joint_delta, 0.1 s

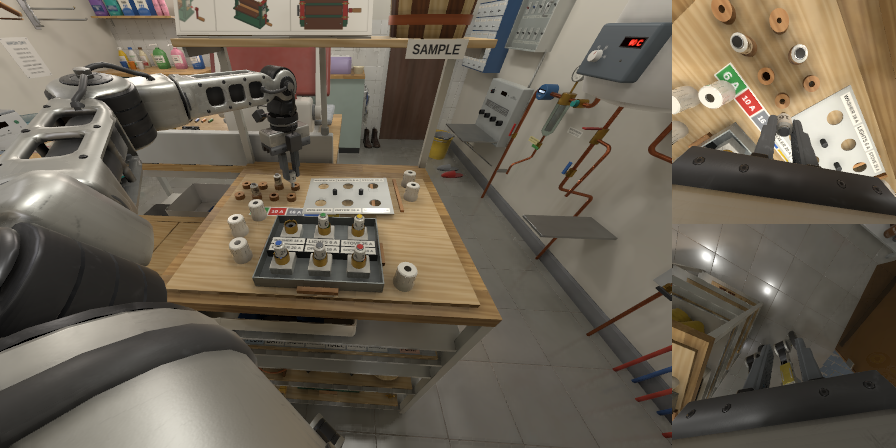R joints 92 62 -76 110 96 -104 63, 404 -276 145, 0 0 -100, -24 -97 0, 32. L joints 111 68 -112 75 -82 89 -95, 464 482 101, 0 0 -100, 98 -18 0, 20. Torso joints 408. Base. Head 38 41. Camera 106 52 399, 59 46 -66, 61 -79 0

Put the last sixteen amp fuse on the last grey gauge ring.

L527563509649484523591480 B500500500
